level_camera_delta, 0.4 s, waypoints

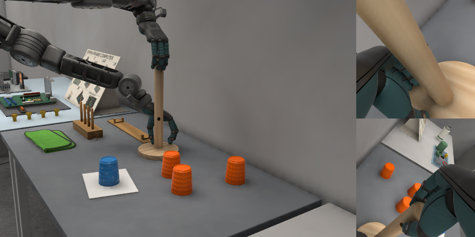R -58 159 1200, 2 100 2, 46 1 -89, 25, tips 18 27 125, 21 68 126, 3 68 126, -13 60 121. L -48 429 1236, 3 99 -10, -99 2 -10, 43, tips 14 -18 124, 21 -76 126, 4 -76 125, -13 -76 122. Base. Camera 1262, 1 27 96, 100 -2 0

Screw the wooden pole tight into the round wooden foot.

R496502500500429501521t498489499i500509499m501509500r500516500 L486524499499499504503t504499501i500500500m498492504r500500500 B500500500
